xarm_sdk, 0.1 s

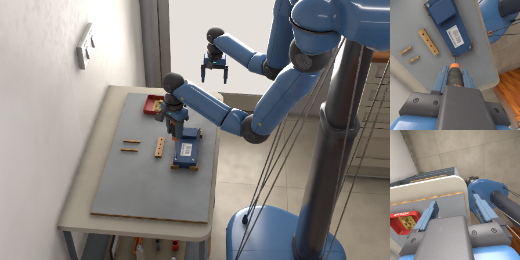R 311 -453 102, 0 0 -100, -100 8 0, 86. L 464 -8 190, 0 0 -100, -73 69 0, 33. Base. Camera 377 1392 1468, 1 -74 -67, -100 -1 0
right.set_servo_cartesian([311.4, -453.2, 101.7, 180.0, 0.1, -94.8])
right.set_gripper_position(780)
left.set_servo_cartesian([463.6, -8.3, 190.3, 179.8, 0.1, -133.4])
left.set_gripper_position(294)
base.move(0.0, 0.0, 0.0)

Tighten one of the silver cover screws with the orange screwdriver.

right.set_servo_cartesian([312.1, -453.4, 101.8, 180.0, 0.1, -94.8])
left.set_servo_cartesian([463.8, -9.3, 188.0, 180.2, -0.1, -162.4])
left.set_gripper_position(0)
base.move(0.1, -0.1, 0.0)
